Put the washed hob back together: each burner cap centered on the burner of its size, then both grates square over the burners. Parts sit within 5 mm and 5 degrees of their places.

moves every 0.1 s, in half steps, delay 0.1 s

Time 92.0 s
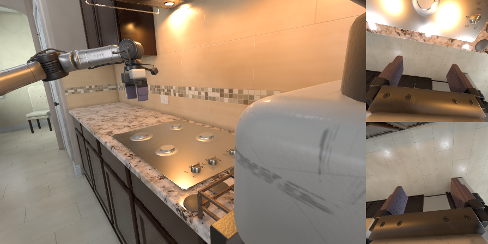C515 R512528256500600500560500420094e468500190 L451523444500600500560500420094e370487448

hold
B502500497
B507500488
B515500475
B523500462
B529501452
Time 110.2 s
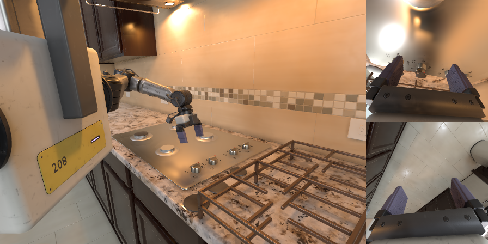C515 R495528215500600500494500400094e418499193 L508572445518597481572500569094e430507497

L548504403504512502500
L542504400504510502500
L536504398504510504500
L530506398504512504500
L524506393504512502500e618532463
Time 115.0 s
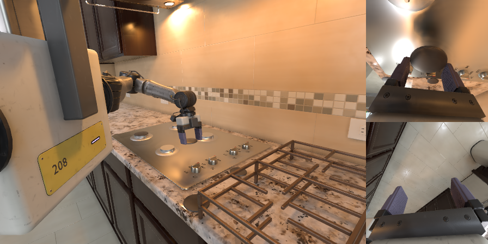C515 R495528215500600500494500400094e418500193 L496573455509598485585500553069e424507496

L408506559e389466473
L413518549
L424534540
L444540529
L469540516
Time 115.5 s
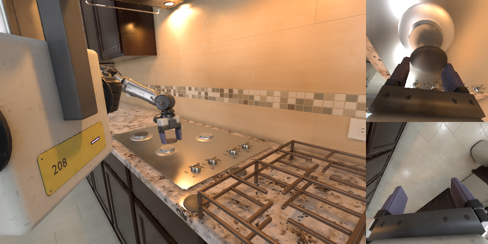C515 R495528215500600500494500400094e418500193 L477580466509599485585500553069e401499490

L488532507
L496526504
L498516502
hold
L500500500
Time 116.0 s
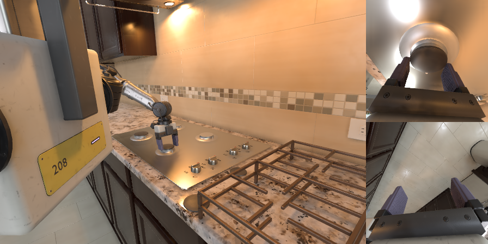C515 R495528215500600500494500400094e418500193 L475586467509599486585500553069e402499490

hold
hold
L500500500500500500523
hold
hold
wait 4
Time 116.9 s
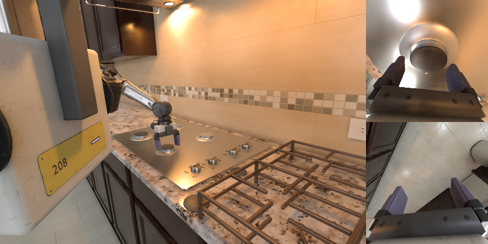C515 R495528215500600500494500400094e418500193 L475586467509599486585500553092e402499490

hold
L502492500e496508498
L506474498
L519458491
L539446482502500502500
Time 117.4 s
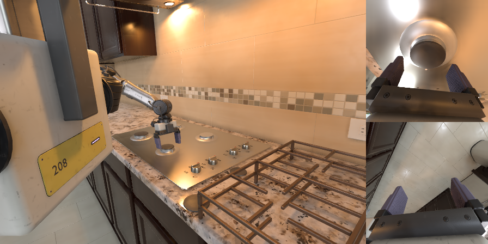C515 R495528215500600500494500400094e418500193 L477581466509599486585500553092e401500490

L564448474506500504500
L582460465506500504500
L593476457506500504500
L597488456508500504500
L597496456508500504500
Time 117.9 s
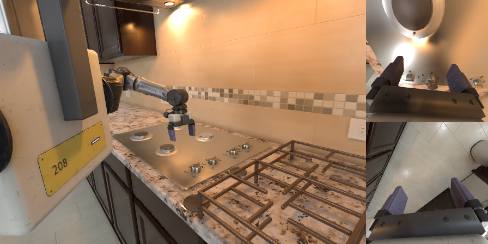C515 R495528216500600500494500400094e419500193 L498571457505600491585500553092e425506496

L597500456508500504500
L595502452508500504500
L589504445508500504500
L582504437510500505500e626528475
L573504426512500505500e622526465
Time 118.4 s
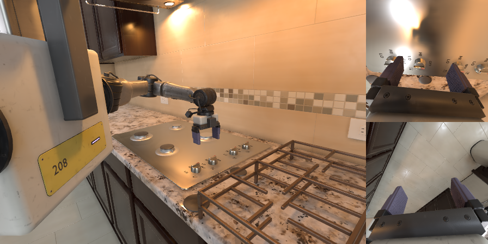C515 R495528215500600500494500400094e418500193 L525572440499600500585500553092e460516494

L557502415512500505500e617524457
L534506406510500507500e607524450
L508504400510500507500e593516451
L484504401510500507500e581518449
L462504404510500507500e569518452
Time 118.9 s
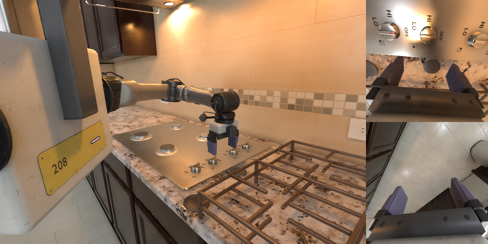C515 R495528215500600500494500400094e418500193 L529573417494599509585500553092e487522481

L447504407508500504500
L439504412508500504500
L435506416506500504500
L433510418506500504500
L433514418506500506500
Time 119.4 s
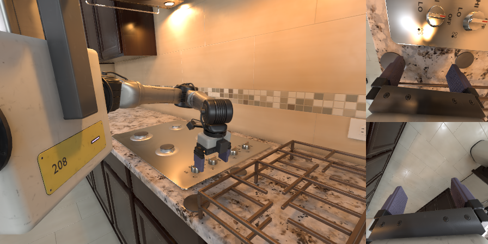C515 R495528215500600500494500400094e418500193 L513575393490598516585499553092e502528466

L439522422506500506500
L446532433506500504500e546530429
L459538449e537508444
L478536471e522500465
L493526490500500502500
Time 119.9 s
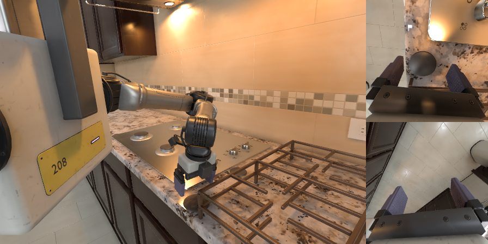C515 R495528215500600500494500400094e418500193 L500583378488597520585500553092e513533450

hold
hold
hold
L500512500
L500524502
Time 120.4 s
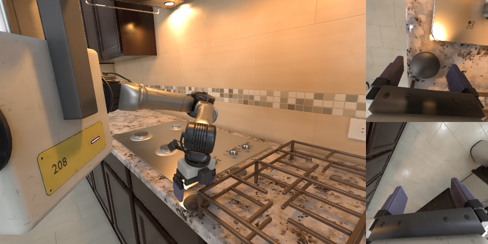C515 R495528215500600500494500400094e418500193 L500586378487597520585500553092e513534449

L498528500
L500526500
L500524500
L500518500
L500510500
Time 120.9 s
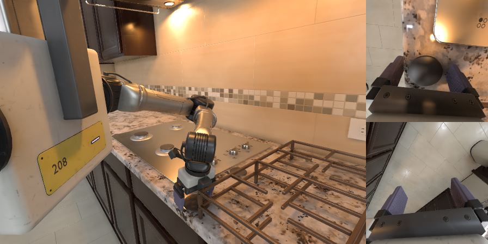C515 R495528215500600500494500400094e418500193 L500592378487597520585500553092e512538449

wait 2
L500504500500500500460
L500504500500500500460
L500504500500500500460
hold
L500504500500500500460
L498504500500500500460
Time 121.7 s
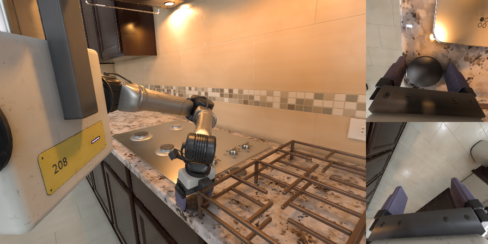C515 R495528216500600500494500400094e418500193 L500592378487597520585500553077e512538449

L498504500500500500490
L498504500502500500490
L498494500502500500490
L500476500
L504450506
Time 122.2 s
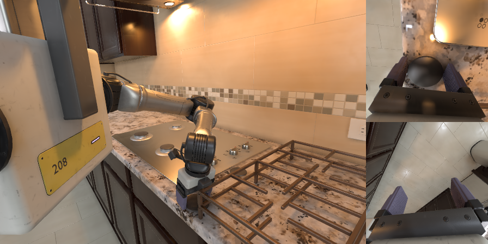C515 R495528215500600500494500400094e418500193 L500588378487597521585500553076e512537449

L511426515
L520424527
L529438544
L536460564500500502500
L541482583e448466573
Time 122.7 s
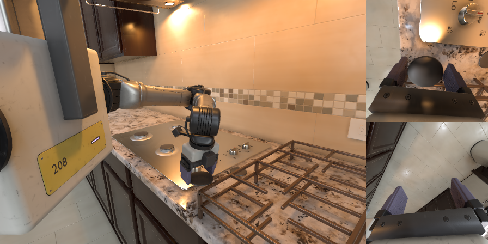C515 R495528215500600500494500400094e418500193 L506574387487597521585500553076e509526459

L538496596e433472580
L530500604e423478580
L522500605
L518500607
L516498609
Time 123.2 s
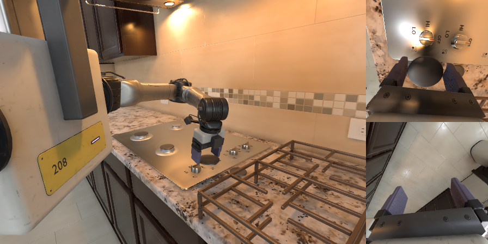C515 R495528215500600500494500400094e418500193 L514573415487597520585501553076e488520480

L514500609
L512500607
L510500607
L510498609
L508498609
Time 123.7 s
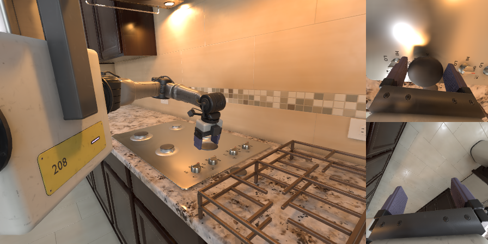C515 R495528215500600500494500400094e418500193 L517573444487597520585501553076e466517491

L510500609
L510500609
L508498609
L508498609
L508500609
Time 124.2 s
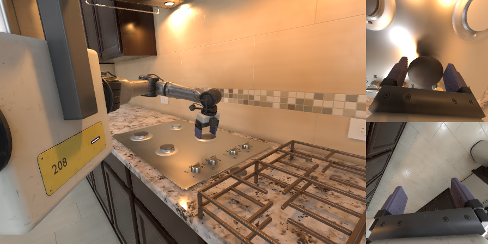C515 R495528215500600500494500400094e418500193 L520573476487597520585501553076e452514495

L510502609
L510506607
L510512607
L508520599
L509530587
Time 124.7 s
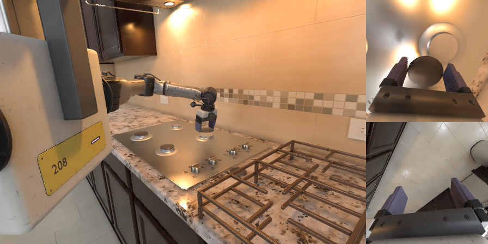C515 R495528215500600500494500400094e418500193 L522576502487597520585501553076e449513496

L506536566
L506536540
L505532518
L504526506
L500516502
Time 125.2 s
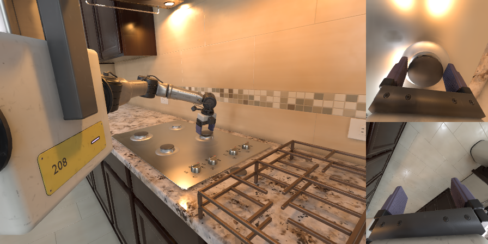C515 R495528215500600500494500400094e418500193 L523585513487597521585500553076e452515495

L500508500
L500502500
hold
hold
hold
L500500500500500500511
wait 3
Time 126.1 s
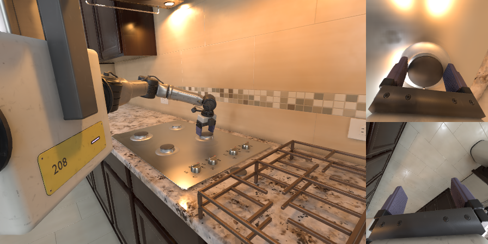C515 R495528215500600500494500400094e418500193 L523585513487597521585500553076e452516495

hold
hold
L500498498
L500484496
L503464490
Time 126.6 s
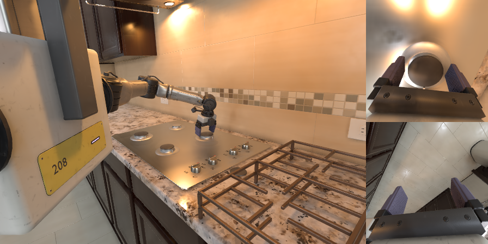C515 R495528215500600500494500400094e418500193 L523584512487597521585500553087e452515495

L508450468498500498500
L516444441496498498500
L521456415494498498500
L524472399494498496500
L524486393492498496500
